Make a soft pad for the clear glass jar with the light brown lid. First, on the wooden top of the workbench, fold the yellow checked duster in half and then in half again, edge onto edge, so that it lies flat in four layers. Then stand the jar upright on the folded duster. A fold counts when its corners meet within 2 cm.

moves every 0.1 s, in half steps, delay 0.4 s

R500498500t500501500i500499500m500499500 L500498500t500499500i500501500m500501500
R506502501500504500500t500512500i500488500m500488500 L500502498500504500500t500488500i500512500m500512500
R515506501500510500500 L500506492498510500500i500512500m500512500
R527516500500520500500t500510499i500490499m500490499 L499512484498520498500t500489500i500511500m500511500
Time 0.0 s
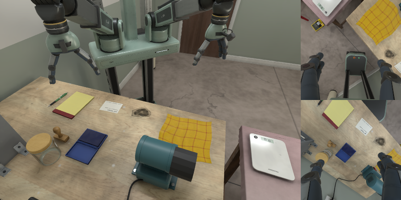C542 R434577367500600500591500541126t500425646i512574647m488574647e434527390 L564585408500600500409500458126t500575645i512426647m488426647e555534430

R539522500500530500500t500507499i500490499m500490499 L499518476496530499500t500493500i500511500m500511500
R549530500500538500500t500506500i500489500m500489500 L498524470496538499500t500494500i500511500m500511500
R557532500500542500500t500506500i500488500m500488500 L499526465494544499500t500495500i500511500m500511500
R559536500500546498500t500506500i500488500m500488500 L498528462493546497500t500494500i500511500m500511500
R561536499500546498500t500507500i500488500m500488500 L498530462493546497500t500493500i500511500m500511500
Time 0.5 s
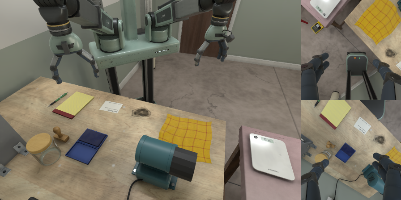C542 R436579367500600500594500535105t500438646i512560647m488560647e435528390 L564587407500600499406500465105t500562646i512439647m488439647e555534429

R562536501500548498500t500508500i500488500m500488500 L496530462493546495500t500492500i500511500m500511500
R562536501500546498500t500509500i500488500m500488500 L498528462493546495500t500491500i500512500m500512500
R562536501500548500500t500509500i500488500m500488500 L496530462493548495500t500491500i500512500m500512500
R561536499500546500500t500509500i500488500m500488500 L498530462493548495500t500491500i500512500m500512500
R561536499500546500500t500509500i500489500m500489500 L496530462493546495500t500492500i500512500m500512500
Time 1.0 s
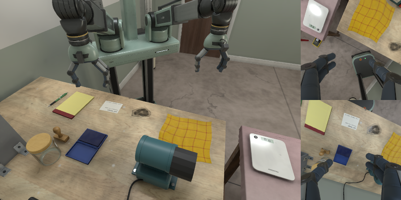C542 R447586367500600500600500507080t500447646i512544647m488544647e445534390 L563592400501600495400500493082t500554646i512455647m488455647e554539425

R559538500500546498500t500511500i500495500m500495500 L498528462494546493500t500489499i500506499m500506499
R562536501500548498500t500512500i500496500m500496500 L498528462494546493500t500488499i500505499m500505499
R559536500500548498500t500512500 L498528462494546493500t500488500i500502500m500502500
R562536501500548498500t500503499i500496499m500496499 L496530464494546493500t500497500i500503500m500503500
R561536499500546498500t500511496i500490497m500490497 L496530462494546493500t500489497i500511498m500511498
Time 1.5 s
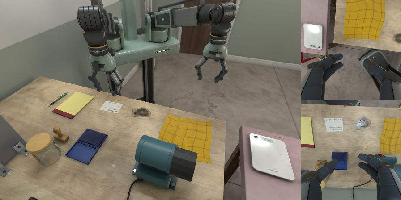C542 R461595366500600500595500470047t500461646i512525647m488525647e455541390 L562600391502599490405505530048t500539646i512474647m488474647e554545420

R561536499500546498500t500505499i500497499m500497499 L496528462494546491500t500495499i500503499m500503499
R559536500500546500500t500511498i500494499m500494499 L498530462494546491500t500487497i500508498m500508498
R559536500500548500500t500498502i500506502m500506502 L498530462494546491500t500501501i500495501m500495501
R560538502500548498500 L498530462494546491500
R561540499500548498500 L496532462494546491500t500505502
